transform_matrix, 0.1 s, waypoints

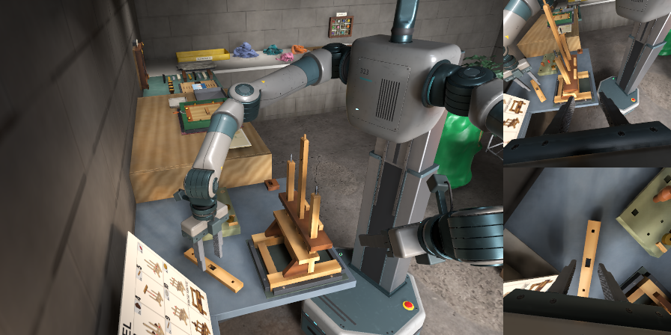R 762 -26 49, 0 0 -100, -97 -24 0, 54. L 532 334 267, -27 -70 -66, -94 35 0, 60. Base. Camera 1054 622 759, -49 -71 -50, -81 58 -3
right matrix: 0.240 -0.971 0.003 0.762 -0.971 -0.240 -0.003 -0.026 0.003 -0.002 -1.000 0.049; gripper: 0.054
left matrix: -0.226 -0.937 -0.265 0.532 -0.618 0.349 -0.705 0.334 0.753 0.005 -0.658 0.267; gripper: 0.060
base: 0.000 0.000 0.000

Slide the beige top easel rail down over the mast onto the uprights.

right matrix: 0.240 -0.971 0.003 0.761 -0.971 -0.240 -0.003 -0.025 0.003 -0.002 -1.000 0.046
left matrix: -0.228 -0.937 -0.264 0.532 -0.612 0.349 -0.710 0.334 0.757 0.000 -0.653 0.267
